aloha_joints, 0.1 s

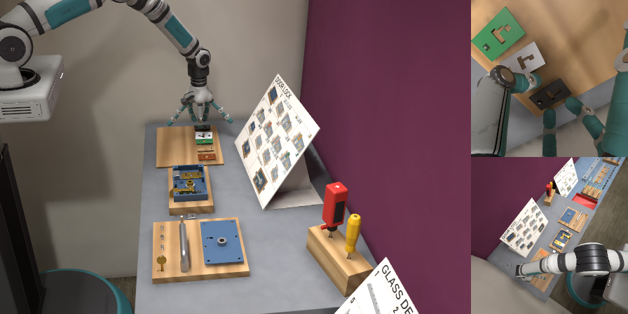R joints -30 65 75 0 40 -58, 603 318 873, 0 0 -100, 3 100 0, 43, tips 0 -30 146, 113 -37 129, 17 24 147, -17 24 146, -112 -36 129. Torso joints 826. Base. Camera 452 -1350 1713, 15 85 -51, 99 -16 2
[-0.531, 1.126, 1.313, -0.006, 0.699, -1.004, 0.27, 0.000, -0.030, 0.146, 0.113, -0.037, 0.129, 0.017, 0.024, 0.147, -0.017, 0.024, 0.146, -0.112, -0.036, 0.129, 0.826, 0.000, 0.000, 0.000]

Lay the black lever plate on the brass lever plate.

[-0.550, 1.177, 1.247, -0.001, 0.709, -0.989, 0.28, 0.000, -0.030, 0.146, 0.113, -0.037, 0.130, 0.018, 0.024, 0.147, -0.017, 0.024, 0.146, -0.112, -0.036, 0.129, 0.826, 0.000, 0.000, 0.000]
